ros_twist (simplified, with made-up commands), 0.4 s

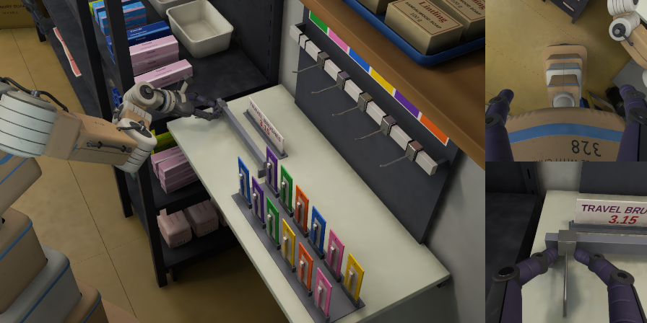R 601 -315 51, 70 -50 -50, -58 -81 0, 19, tips 0 -18 146, 0 17 146. L 283 -26 437, 0 0 -100, 0 -100 0, 126, tips 0 75 146, 0 -74 147. Base. Camera -442 -917 1124, 61 30 -73, 45 -89 1

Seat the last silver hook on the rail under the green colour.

right_twist: {linear: {x: 0.005, y: -0.004, z: -0.023}, angular: {x: 0.01, y: -0.01, z: 0.00}}
right_gripper: {position: 0.019}
right_thumb: {thumb_x: 0.000, thumb_y: 0.000, thumb_z: 0.000}
right_index: {index_x: 0.000, index_y: 0.000, index_z: 0.000}
left_twist: {linear: {x: -0.001, y: 0.001, z: 0.000}, angular: {x: 0.00, y: 0.00, z: 0.00}}
left_gripper: {position: 0.126}
left_thumb: {thumb_x: 0.000, thumb_y: 0.000, thumb_z: 0.000}
left_index: {index_x: 0.000, index_y: 0.000, index_z: 0.000}
cmd_vel: {linear: {x: 0.000, y: 0.000}, angular: {z: 0.000}}
